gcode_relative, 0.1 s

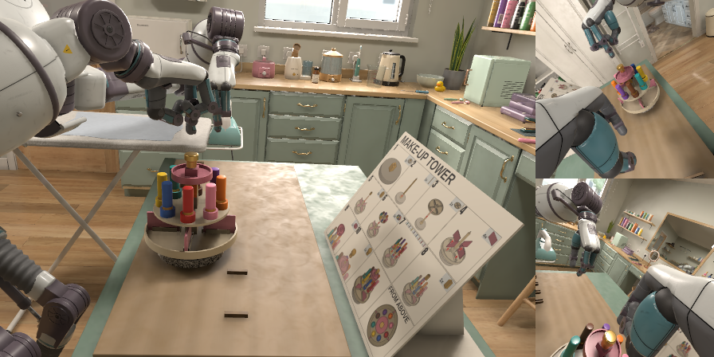R 611 -44 1121, 11 33 -94, 55 76 33, 0, tips 30 54 100, 26 59 153, 9 55 94. L 567 227 1060, 0 1 -100, -39 92 1, 19, tips 21 -30 153, 22 -85 155, 9 -55 93. Camera 907 -739 1343, -19 90 -39, 97 23 7

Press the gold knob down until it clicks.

T1 G91 G1 X-0.2 Y-0.2 Z-6.4
T1 M100 (index) 0.1 -2.3 -0.3
T2 G91 G1 X0.0 Y0.0 Z0.0 A0.0 B0.0 C0.0 S19.5
